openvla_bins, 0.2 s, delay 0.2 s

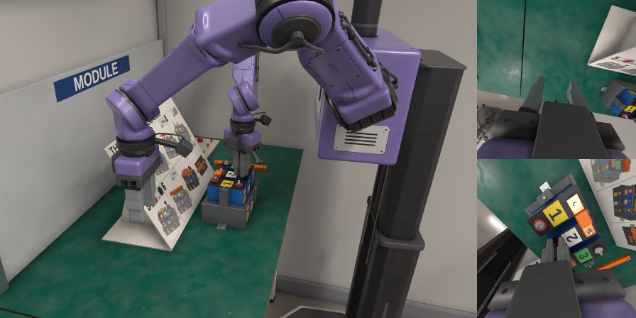R 8 33 1077, -2 90 44, -80 -28 54, 9. L -189 95 758, -3 90 44, 18 -42 89, 46. Base. Camera 1435, 3 -90 -44

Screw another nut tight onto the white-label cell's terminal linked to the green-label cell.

128 128 128 127 132 131 20 128 128 128 128 128 128 124 128 128 128
